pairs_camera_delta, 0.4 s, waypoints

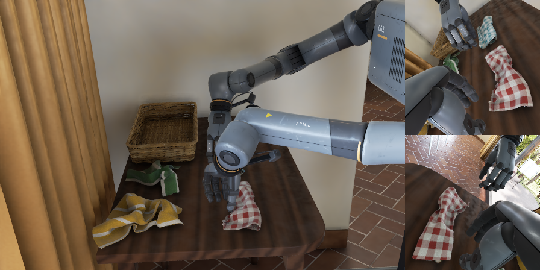R 64 68 1197, 4 92 40, -19 40 -90, 31, tips 17 23 124, 26 71 125, 6 71 125, -15 71 121. L 58 157 986, 4 92 40, 32 36 -87, 31, tips 17 -23 123, 26 -70 125, 6 -71 125, -15 -71 121. Base. Camera 648, -4 -92 -40

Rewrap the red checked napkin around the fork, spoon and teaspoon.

R: position x=+7 y=+29 z=-44 rotation rx=+0.0 ry=+0.0 rz=+0.1 grip=-1 thumb thumb_x=+0 thumb_y=+0 thumb_z=+0 index index_x=+0 index_y=+0 index_z=+0 middle middle_x=+0 middle_y=+0 middle_z=+0 ring ring_x=+0 ring_y=+0 ring_z=+0 | L: position x=+0 y=-6 z=+29 rotation rx=-0.7 ry=-25.2 rz=-11.0 grip=+1 thumb thumb_x=+0 thumb_y=+0 thumb_z=+0 index index_x=+0 index_y=+0 index_z=+0 middle middle_x=+0 middle_y=+0 middle_z=+0 ring ring_x=+0 ring_y=+1 ring_z=+0 | base forward=+0 left=+0 turn_left=+0.0
